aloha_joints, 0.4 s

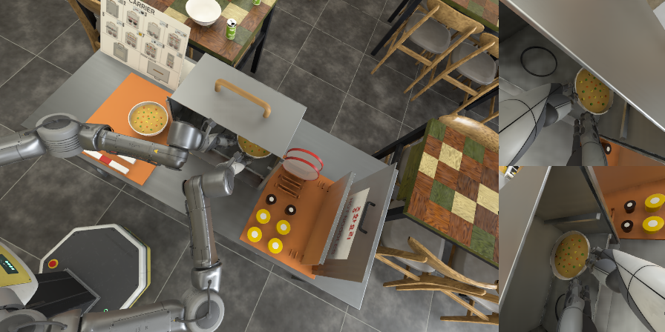R joints 46 54 -39 103 47 -63 151, 788 -250 239, 57 73 -37, 38 -63 -68, 38, tips 30 105 101, 29 155 104, 4 163 114, -19 156 105. L joints 78 0 -58 57 46 -54 144, 777 -296 238, 17 -91 -37, -63 -39 68, 40, tips 30 -104 101, 29 -155 104, 4 -166 110, -19 -157 105. Torso joints 750. Base. Camera 445 -420 1077, 36 8 -93, 60 -78 17
[1.354, -0.006, -1.005, 0.997, 0.802, -0.950, 2.516, 0.38, 0.030, -0.104, 0.101, 0.029, -0.155, 0.104, 0.004, -0.166, 0.110, -0.019, -0.157, 0.105, 0.807, 0.946, -0.689, 1.804, 0.814, -1.101, 2.642, 0.37, 0.030, 0.105, 0.101, 0.029, 0.155, 0.104, 0.004, 0.163, 0.114, -0.019, 0.156, 0.105, 0.750, 0.000, 0.000, 0.000]

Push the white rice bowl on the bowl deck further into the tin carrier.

[1.307, 0.032, -1.010, 1.131, 0.744, -1.006, 2.581, 0.38, 0.030, -0.104, 0.101, 0.030, -0.154, 0.105, 0.004, -0.166, 0.110, -0.019, -0.156, 0.106, 0.779, 0.973, -0.693, 1.882, 0.791, -1.114, 2.694, 0.36, 0.030, 0.105, 0.101, 0.029, 0.155, 0.104, 0.005, 0.165, 0.111, -0.019, 0.156, 0.106, 0.750, 0.000, 0.000, 0.000]
